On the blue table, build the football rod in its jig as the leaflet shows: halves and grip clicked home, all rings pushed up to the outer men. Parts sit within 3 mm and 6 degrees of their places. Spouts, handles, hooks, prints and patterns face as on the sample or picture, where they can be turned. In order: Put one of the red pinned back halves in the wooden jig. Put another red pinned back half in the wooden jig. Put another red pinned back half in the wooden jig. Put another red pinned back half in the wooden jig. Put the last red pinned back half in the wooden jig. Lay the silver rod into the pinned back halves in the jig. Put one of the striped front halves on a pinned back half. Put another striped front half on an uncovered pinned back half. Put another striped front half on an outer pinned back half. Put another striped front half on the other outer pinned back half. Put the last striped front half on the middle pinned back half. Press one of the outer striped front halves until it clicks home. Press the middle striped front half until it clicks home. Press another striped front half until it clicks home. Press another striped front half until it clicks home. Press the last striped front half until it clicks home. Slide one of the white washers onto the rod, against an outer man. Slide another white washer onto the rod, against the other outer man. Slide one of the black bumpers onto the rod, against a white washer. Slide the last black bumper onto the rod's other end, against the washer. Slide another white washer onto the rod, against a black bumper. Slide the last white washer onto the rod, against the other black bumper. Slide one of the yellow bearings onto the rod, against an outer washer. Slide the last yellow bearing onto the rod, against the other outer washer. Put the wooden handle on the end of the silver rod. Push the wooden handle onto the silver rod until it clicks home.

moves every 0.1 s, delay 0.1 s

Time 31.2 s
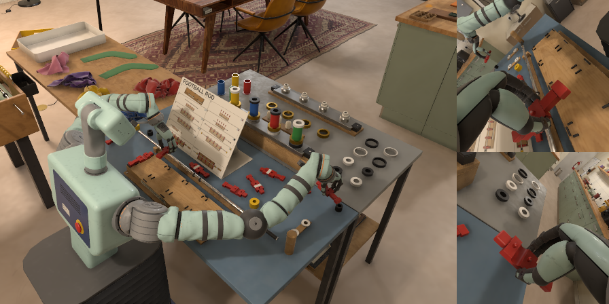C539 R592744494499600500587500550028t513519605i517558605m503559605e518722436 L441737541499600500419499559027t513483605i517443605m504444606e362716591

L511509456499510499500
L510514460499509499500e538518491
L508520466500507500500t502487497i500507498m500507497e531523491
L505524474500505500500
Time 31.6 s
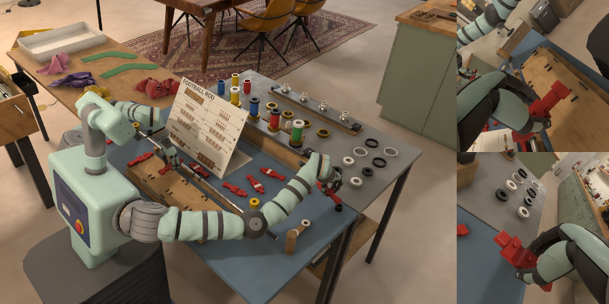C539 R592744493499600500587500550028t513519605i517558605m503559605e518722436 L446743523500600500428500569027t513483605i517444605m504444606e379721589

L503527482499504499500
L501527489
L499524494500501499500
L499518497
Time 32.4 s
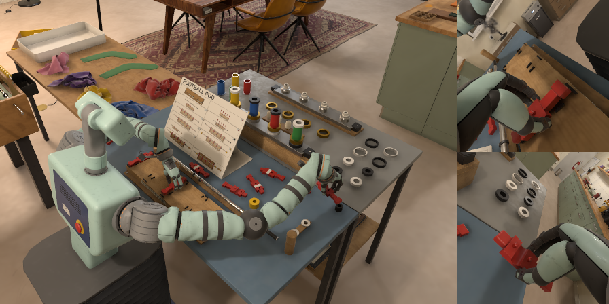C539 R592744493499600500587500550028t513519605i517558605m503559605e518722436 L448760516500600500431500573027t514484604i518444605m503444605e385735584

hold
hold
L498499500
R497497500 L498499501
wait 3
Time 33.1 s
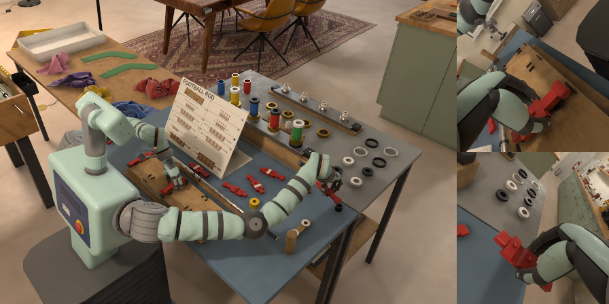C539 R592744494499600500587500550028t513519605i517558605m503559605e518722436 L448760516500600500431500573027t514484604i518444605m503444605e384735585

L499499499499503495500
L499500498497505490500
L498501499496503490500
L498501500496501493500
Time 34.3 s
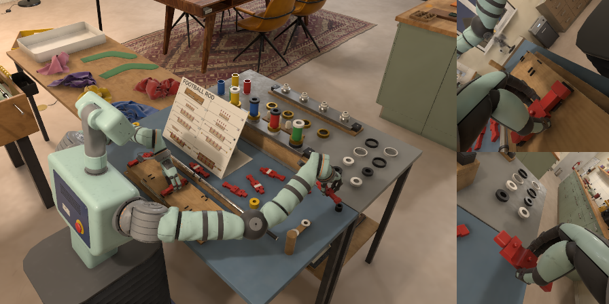C539 R592744494499600500587500550028t513519605i517558605m503559605e518722436 L448761516510599492436513576027t513483604i518443605m503444605e377743584

L501501498507500506500
L501501499505500505500
L499500499503500503500
hold
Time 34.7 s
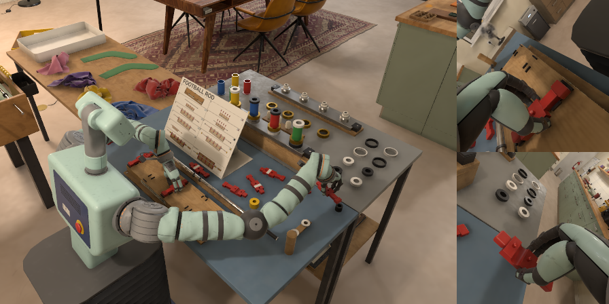C539 R592744493499600500587500550028t513519605i517559606m503559605e518722436 L448762515502600501435501576027t513483604i518443605m503444605e384737584

hold
hold
Lt500494499i500503499m500503499
Lt500499500i500501500m500501500
L499499500t500501500i500499500m500499500
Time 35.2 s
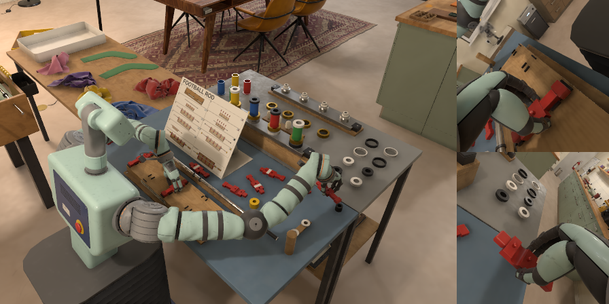C539 R592744493499600500587500550028t513519605i517559606m503559605e518722436 L448762515502600501435500576028t513484604i518443605m503444605e385737584

Lt500501500i500498500m500498500e500504498
Lt500502500i500497500m500497500
Lt500502500i500497500m500497500
Lt500506500i500492500m500491500
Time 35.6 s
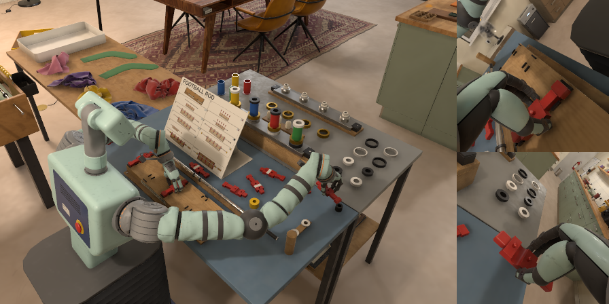C539 R592744493499600500587500550028t513519605i517559606m503559605e518722436 L448762515502600501435500576033t513486604i518441605m503441605e384738584

Lt500504500i500491500
Lt500501500i500491500
Li500495500
Li500499500
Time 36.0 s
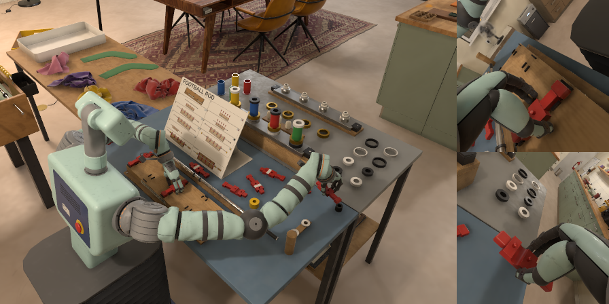C539 R592744493499600500587500550028t513519605i517559606m503559605e518722436 L448762515502600501435500576045t513490604i518432605m503433605e385738584

L499498500i500502500
hold
Lt499500500
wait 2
L498488499
L498477499
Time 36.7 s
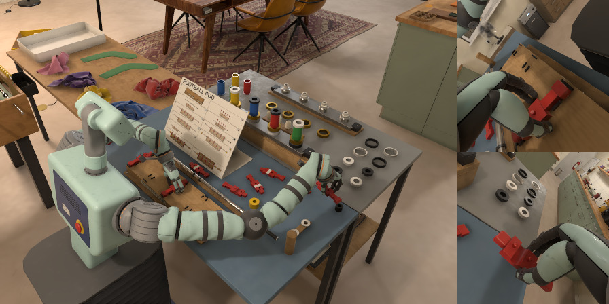C539 R592744493499600500587500550028t513519605i517559606m503559605e518722436 L448762515502600501435500576044t513489604i518433605m503433605e385737584

L499468500
L499463500
L499468499
L498476500
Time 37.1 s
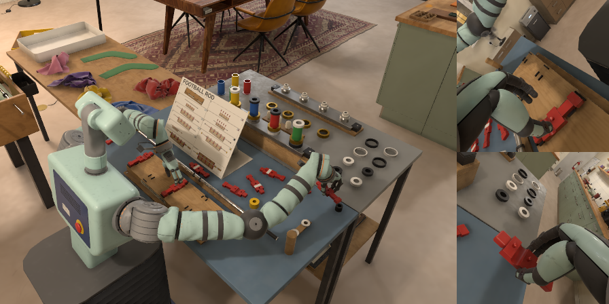C539 R592744493499600500587500550028t513519605i517559606m503559605e518722436 L448748515502600502435500576044t512489604i518433605m503433605e388727586

L498487500
hold
L499499500
hold
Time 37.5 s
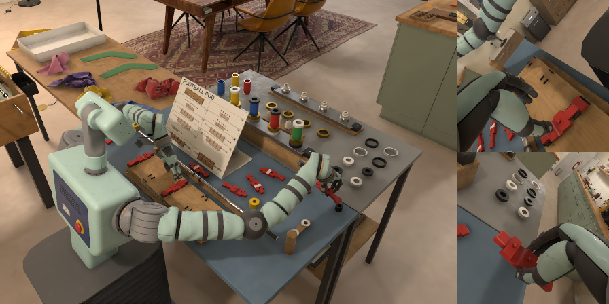C539 R592744493499600500587500550028t513519605i517559606m503559605e518722436 L448744515502600502435500576044t512489604i518433605m503433605e389722586

hold
B498504500
B494512500
B489522500
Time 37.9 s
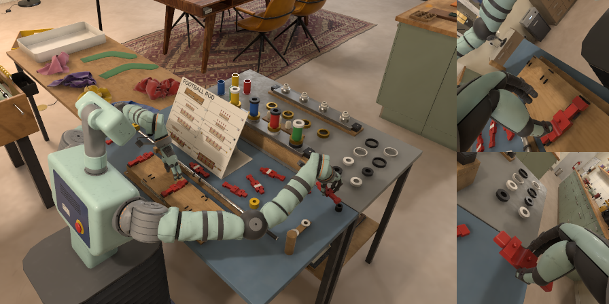C539 R592745494499600501587501550028t513519605i517559606m503559605e518722436 L448744515501600502435500576044t512489604i518433605m503433605e388722587

B485530500
B481538500
B478545500
B475550500
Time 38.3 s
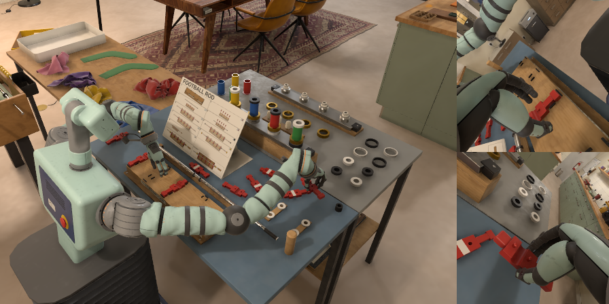C539 R576744500499600500587500550028t513519605i517559606m503559605e505722441 L432744521502600501435500576044t512489604i518433605m503433605e374722592

B472554500
B471558500
B470560500
B470560500
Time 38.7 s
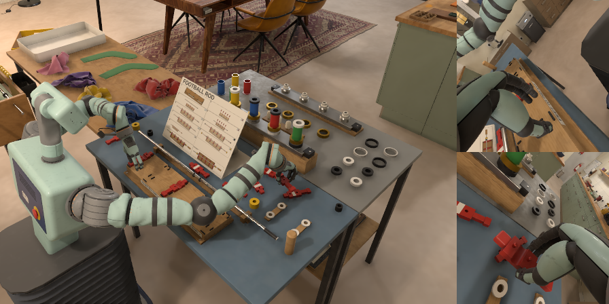C539 R550744509499600501587500550028t513519605i517559606m503559605e480722450 L406744530502600502435500576044t512489604i518433605m503433605e350722600

B470559500
B471557500
B473554500
B476550500
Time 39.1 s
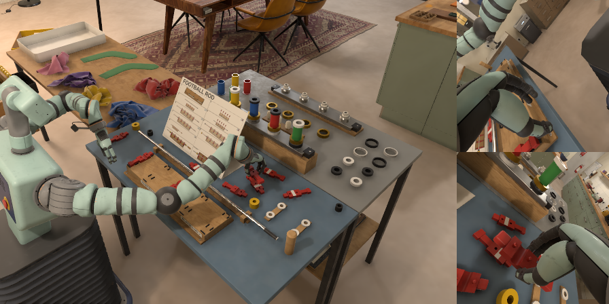C539 R522744519500600500587500550028t513519605i517559606m503559605e452722460 L379744541502600501435500576044t512489604i518433605m503433605e323722610

B478544500
B482536500
B486528500
R502501497 B490521500
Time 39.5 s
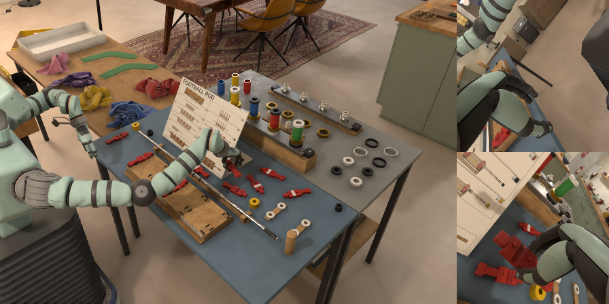C539 R503743526500600500587500550028t513519605i517559606m503559605e432722468 L359744548502600501435500576044t512489604i518433605m503433605e302722618

B494512500
hold
hold
hold
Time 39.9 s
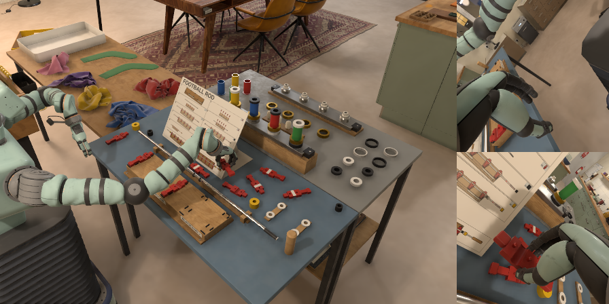C539 R499744528500600500587500550028t513519605i517559606m503559605e425722470 L355744550502600501435500576044t512489604i518433605m503433605e296722620

hold
hold
hold
hold
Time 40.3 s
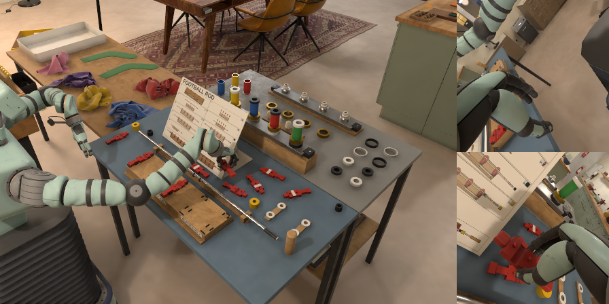C539 R499744527499600500587500550028t513519605i517559606m503559605e425722470 L355744549502600501435500576044t512489604i518433605m503433605e296722620

hold
R498500494500504500500
R496501488500508500500
R495503481500512500500
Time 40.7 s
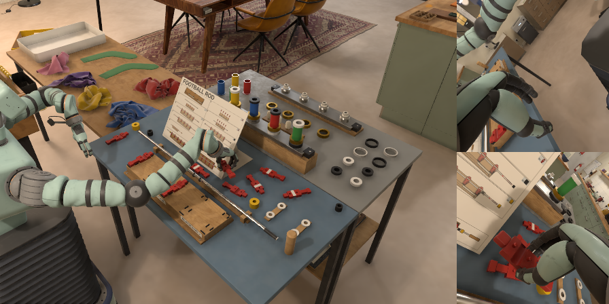C539 R499744526499600500589500546028t513519605i517559606m503559605e425722469 L355744549502600501435500576044t512489604i518433605m503433605e296722620

R494505477500515500500
R494505475500517500500
R494505474500518500500
R495505474500518500500
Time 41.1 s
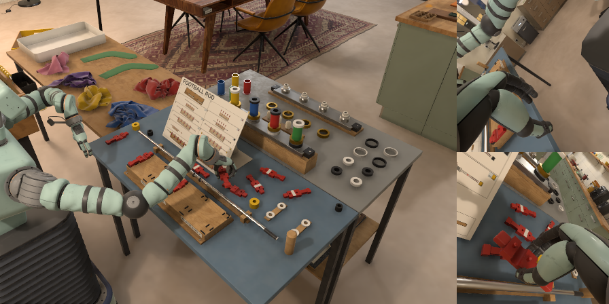C539 R497747516500600501597500525028t513519605i517559606m503559605e425725460 L355744549502600501435500576044t512489604i518433605m503433605e296722620

R495505475499518500500
R494505475499518500500
R494505476500518500500
R495505476500518500500
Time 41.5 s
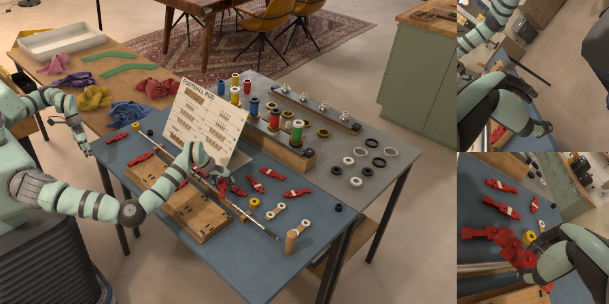C539 R495751504500600501600500497028t513519605i517559606m503559605e424727452 L355744549502600501435500576044t512489604i518433605m503433605e296722620

R495505475499518500500
R494505475499518500500
R494505475500518500500
R495505476500518500500
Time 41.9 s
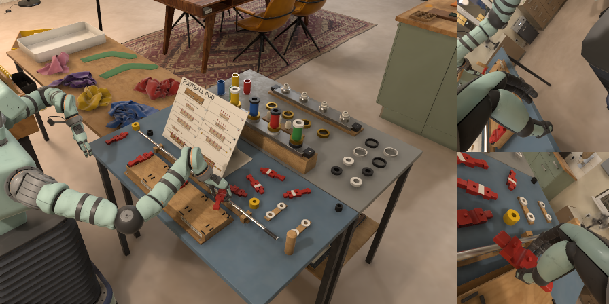C539 R494754493500600500595500470028t513519605i517559606m503559605e422728446 L355744549502600501435500576044t512489604i518433605m503433605e296722620

R495505476500518500500
R494506475499518500500
R494506475499517500500
R494505475500517500500
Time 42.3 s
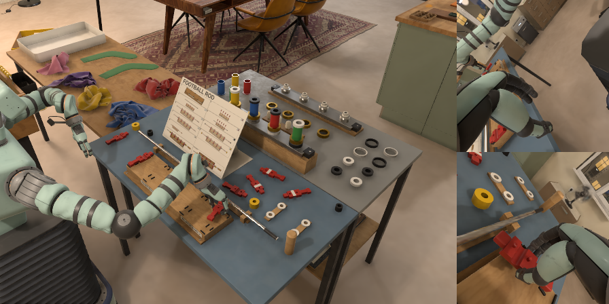C539 R492757483501600500584500445028t513519605i517559606m503559605e421728442 L355744549502600501435500576044t512489604i518433605m503433605e296722620

R495504477500516500500
R496503482499512500500
R497502488499508500500
R497500494500504500500
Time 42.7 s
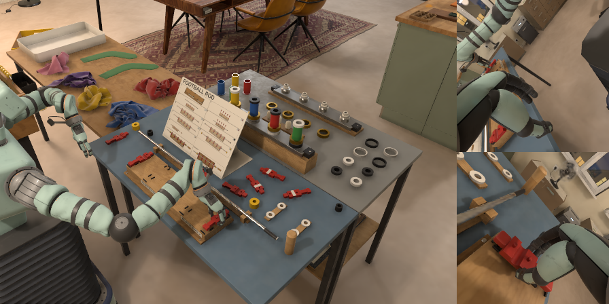C539 R491760474501600500570499429028t513519605i517559606m503559605e420729439 L355744549502600501435500576044t512489604i518433605m503433605e296722620

hold
R498497500
hold
R498498500501500501500
R498498501505500502500
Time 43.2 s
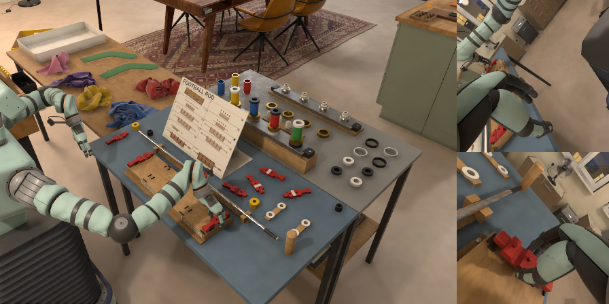C539 R490760473500600500569500427028t513519605i517559606m503559605e420728438 L355744549502600501435500576044t512489604i518433605m503433605e296722620

R498497501508500504500
R498498500508500505500
R499499499506500504500
R498499498503500502500m500495498
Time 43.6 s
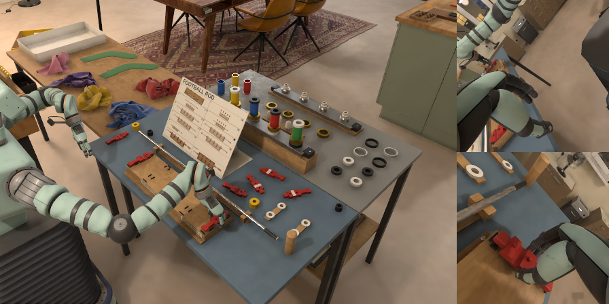C539 R490760473494599511568512428028t513519605i517559606m503559605e420728437 L355744549502600501435500576044t512489604i518433605m503433605e296722620

R497499498
R497499499499500501500
R498499500498499502500
R500499499
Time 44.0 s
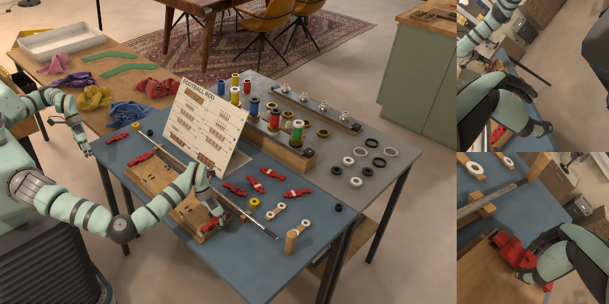C539 R490761473492599511568514428028t513518605i518558606m503559605e420728437 L355744549502600501435500576044t512489604i518433605m503433605e296722620

R500498498499500500500
R499498499497500497500
R497499501494500494500
R497500502493500493500
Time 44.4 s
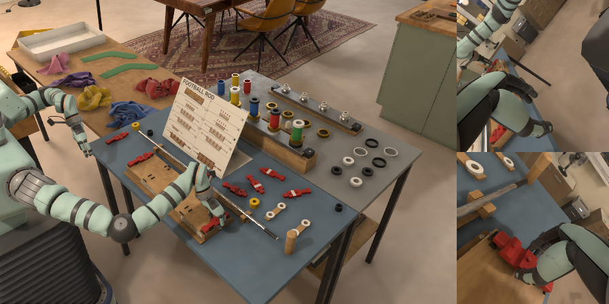C539 R490761472494600507569510428028t513518605i517558606m503558604e420728438 L355744549502600501435500576044t512489604i518433605m503433605e296722620

R497501503495500494500
R497500502497500497500
hold
hold
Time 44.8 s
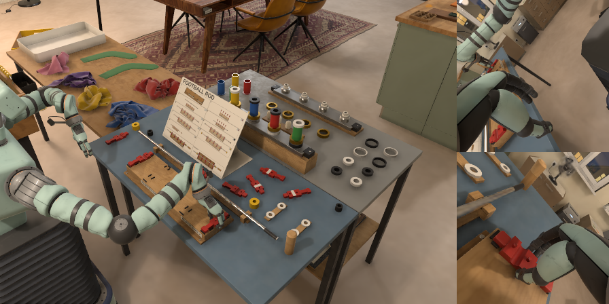C539 R490762473500600500569500428028t513518605i517558606m503558604e420729437 L355744549502600501435500576044t512489604i518433605m503433605e296722620

Rt501509498i500496499m500497499
Rt500503500i500499500m500499500
Rt500499500i500501500m500501500
Rt500498500i500501500m500501500
Rt500498500i500502500m500502500
Rt500498500i500502500m500502500
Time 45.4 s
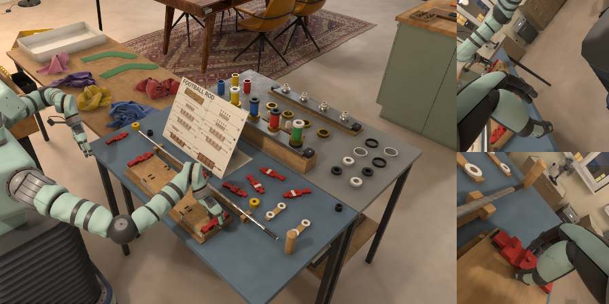C539 R490762473500600501569500428031t513516605i518560606m503560605e420729438 L355744549502600501435500576044t512489604i518433605m503433605e296722620

Rt500495500i500507500m500506500
Rm500506500
hold
hold
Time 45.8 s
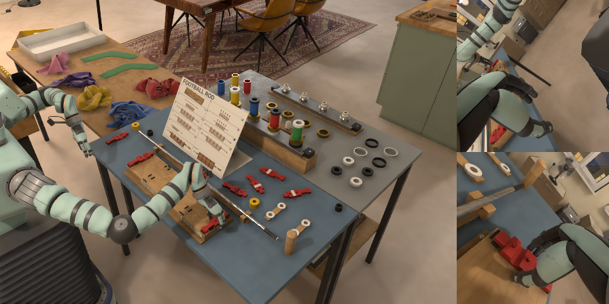C539 R490762473500600501569500428040t513512605i518565606m503565605e420729438 L355744549502600501435500576044t512489604i518433605m503433605e296722620

hold
hold
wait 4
R498486501t500496500i500505500m500505501
R498474503500499500500t500494500i500507500m500507501
